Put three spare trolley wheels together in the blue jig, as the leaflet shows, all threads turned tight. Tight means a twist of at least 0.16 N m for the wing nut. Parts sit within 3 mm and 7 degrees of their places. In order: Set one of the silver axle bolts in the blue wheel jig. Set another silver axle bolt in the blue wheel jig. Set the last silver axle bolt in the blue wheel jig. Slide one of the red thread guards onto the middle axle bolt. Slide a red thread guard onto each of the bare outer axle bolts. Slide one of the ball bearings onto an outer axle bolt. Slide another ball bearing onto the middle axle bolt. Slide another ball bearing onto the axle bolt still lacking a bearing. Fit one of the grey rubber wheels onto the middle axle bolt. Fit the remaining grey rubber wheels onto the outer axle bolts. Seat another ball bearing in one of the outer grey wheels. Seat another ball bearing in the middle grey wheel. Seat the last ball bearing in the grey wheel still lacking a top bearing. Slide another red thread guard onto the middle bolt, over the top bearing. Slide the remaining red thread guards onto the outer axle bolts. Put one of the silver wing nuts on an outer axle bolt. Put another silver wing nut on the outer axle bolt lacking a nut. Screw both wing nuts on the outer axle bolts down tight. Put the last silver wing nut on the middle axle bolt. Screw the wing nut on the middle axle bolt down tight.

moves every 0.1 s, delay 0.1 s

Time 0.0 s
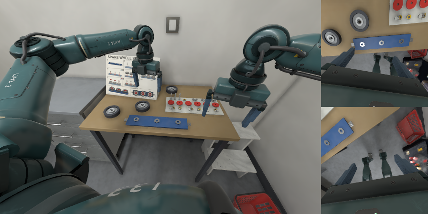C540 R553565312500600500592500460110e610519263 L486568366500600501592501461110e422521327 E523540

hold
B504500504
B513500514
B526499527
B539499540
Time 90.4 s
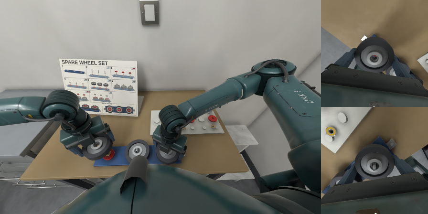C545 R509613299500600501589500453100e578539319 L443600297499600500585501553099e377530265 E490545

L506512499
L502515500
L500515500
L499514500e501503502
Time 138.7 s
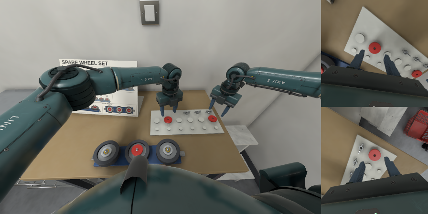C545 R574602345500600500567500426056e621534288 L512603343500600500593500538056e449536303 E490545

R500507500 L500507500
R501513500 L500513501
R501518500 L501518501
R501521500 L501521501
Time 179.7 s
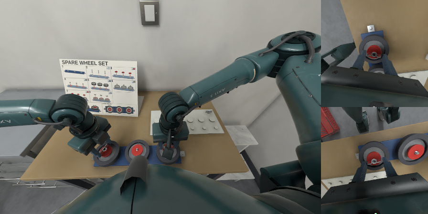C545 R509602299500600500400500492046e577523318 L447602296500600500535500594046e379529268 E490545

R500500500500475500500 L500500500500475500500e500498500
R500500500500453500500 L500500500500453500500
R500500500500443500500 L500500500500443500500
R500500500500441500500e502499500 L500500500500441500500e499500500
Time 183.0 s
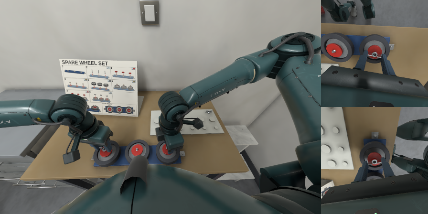C545 R509601299501600500516500401038e577524318 L447602296500600500404500527038e379529268 E490545

R500501501500559500500e500499500 L500500501501559501500e501498501
R499501501500559500500 L500500501501559500500
R499501500500559500500 L499500501501559500500
R500501500500559500500e500499500 L499500501501559500500e501498499
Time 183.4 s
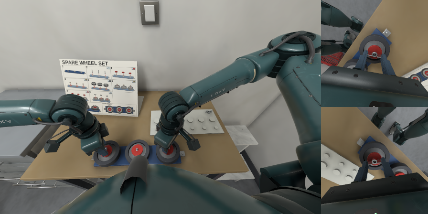C545 R509602299500600500433500426038e577523318 L447602296500600500461500592038e379529268 E490545

R500501500499555500500 L500500501501555500500
R499501500499535500500 L500500501501535500500
hold
R499501500500502501500 L500500501501502500500
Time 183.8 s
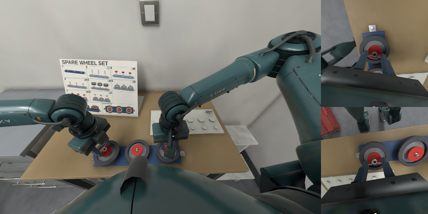C545 R509601299501600500400501491038e577523318 L447602296500600500533500594038e379529268 E490545

hold
hold
R500500500500500500500
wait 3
R500500500500500500510 L500500501500500500510
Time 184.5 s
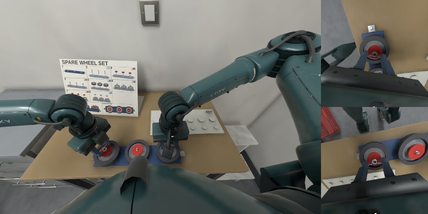C545 R509601299501600500400501493038e577523318 L447602296500600500535500594038e379529268 E490545

R500500500500500500508 L500500501500500500508
hold
hold
R500500500500498500500 L500500500501498500500
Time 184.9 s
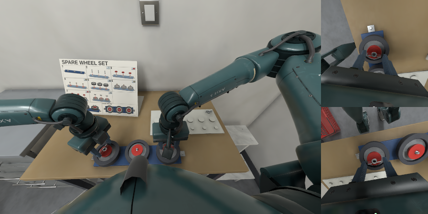C545 R509601299501600500400501493046e577523318 L447602296500600500535500594046e379529268 E490545

R500500501500479501500 L500500500500480500500
R499501501500456501500 L500500500500456500500
R499501500500444501500e500500500 L500500500500444500500e500500500
R500500499500441500500 L500501499500441500500
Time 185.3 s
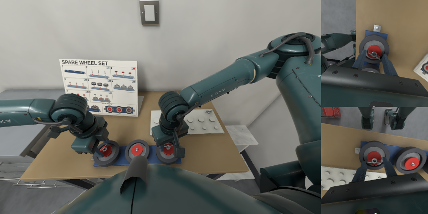C545 R509602299500600500413500451046e578524318 L447602296500600500492500600046e379529268 E490545

R501500500500441500500 L500500500500441500500
R500500500500441500500 L500500500500441500500e500501500
R500500500500441501500 L500500500500441500500
R500500500500440501500e499498499 L500500500500441500500
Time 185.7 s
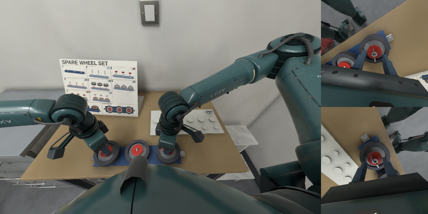C545 R509602299500600500484500401046e577524318 L447602296500600500417500556046e379530268 E490545

R500500500500441500500 L500500500500441500500e500500500
R500500500501441500500 L500500500500440500500
R500500500500441501500 L500500500500441500500
R500500500500441501500 L500500500500441500500e499500499
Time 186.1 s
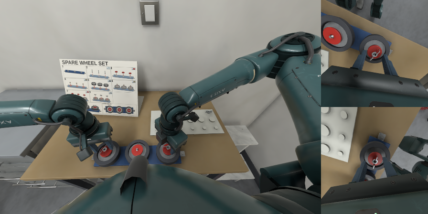C545 R509602299500600500567500426046e577524318 L447602296500600500405500470046e379530268 E490545

R500500500500441500500 L500500500500441500500
R500500500500442500500e499498500 L500500500500443500500
R500500500500461500500 L500500500500461500500
R500500500500485500500 L500500500500484500500
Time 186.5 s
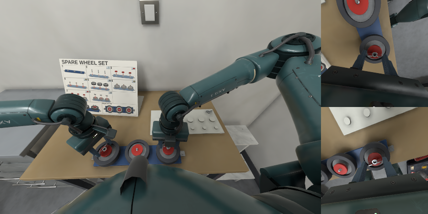C545 R509601299500600500600500502046e578524318 L447602296500600500459500409046e378530267 E490545

R500500500
hold
R500500500500500500460 L500500500500501500460
R500500500500500500460 L500500500500501500460
